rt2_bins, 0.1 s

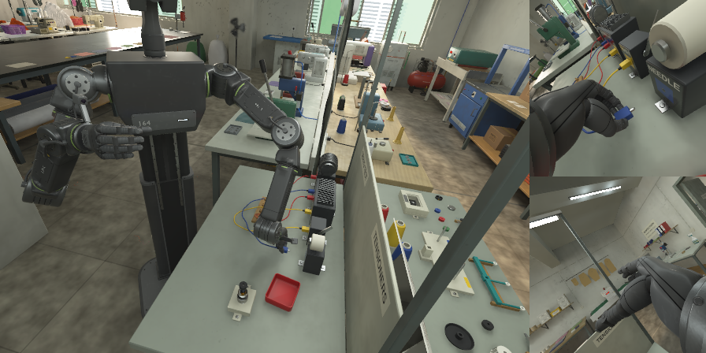R 466 -79 563, 21 98 2, 92 -20 33, 81, tips 13 -10 103, 18 89 104, 3 90 105, -11 90 102, -24 88 86. L 437 315 55, 12 16 -98, 78 -63 -1, 14, tips 12 -27 103, 17 -53 105, 3 -53 105, -10 -48 102, -23 -50 92. Base. Camera 1001 -85 798, -74 39 -54, 42 90 8

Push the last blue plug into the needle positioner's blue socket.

0 128 128 128 128 128 128 0 128 128 128 128 128 128 128 128 128 128 128 128 128 128 128 133 135 128 129 129 125 254 127 128 129 128 129 128 128 129 128 128 128 128 128 128 128 128 128 128
